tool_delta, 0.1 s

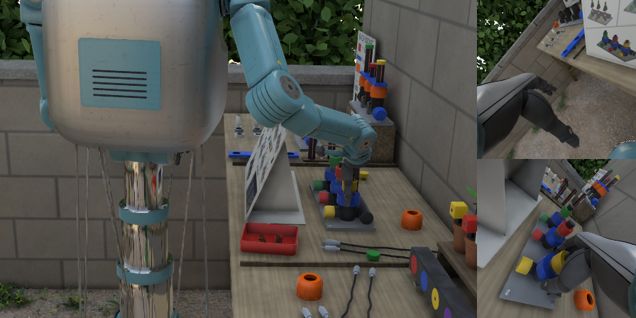R 297 597 1567, 0 100 0, 24 0 97, 55, tips 15 11 125, 22 82 125, 4 80 126. L -152 576 1810, 0 100 0, -13 0 -99, 96, tips 15 12 123, 21 -106 124, 4 -106 125. Base. Camera 670, 1 31 95, 100 -2 0

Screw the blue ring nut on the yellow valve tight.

R501500501501500466504t500499500i500502500m500503500 L500500500 B500500500
